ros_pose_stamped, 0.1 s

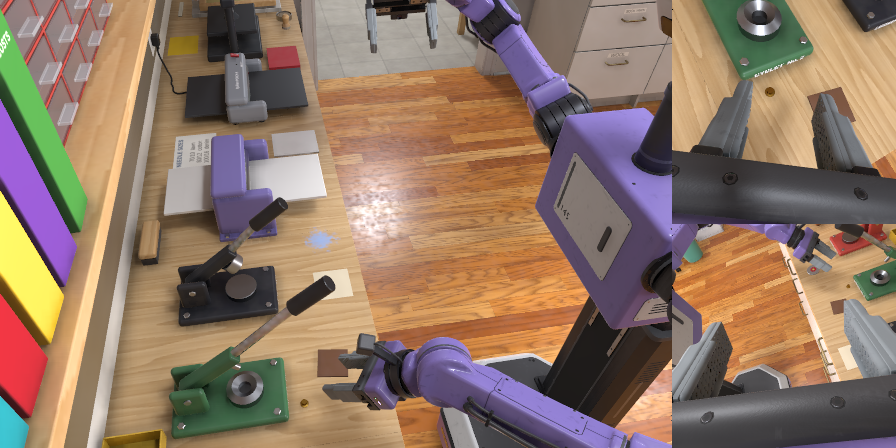R 437 -244 501, 10 87 -49, 98 -16 -8, 94. L 621 182 135, 64 -43 -64, -56 -83 -1, 51. Camera 690 621 933, -10 -70 -70, -99 16 -1
right_pose: {position: {x: 0.4371, y: -0.2442, z: 0.5013}, orientation: {x: -0.669, y: -0.544, z: -0.363, w: 0.353}}
right_gripper: {position: 0.0940}
left_pose: {position: {x: 0.6208, y: 0.1817, z: 0.1350}, orientation: {x: 0.864, y: -0.269, z: 0.407, w: 0.123}}
left_gripper: {position: 0.0510}

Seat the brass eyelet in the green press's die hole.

right_pose: {position: {x: 0.4369, y: -0.2443, z: 0.5014}, orientation: {x: -0.669, y: -0.544, z: -0.363, w: 0.353}}
left_pose: {position: {x: 0.6503, y: 0.1647, z: 0.0826}, orientation: {x: 0.861, y: -0.253, z: 0.423, w: 0.123}}
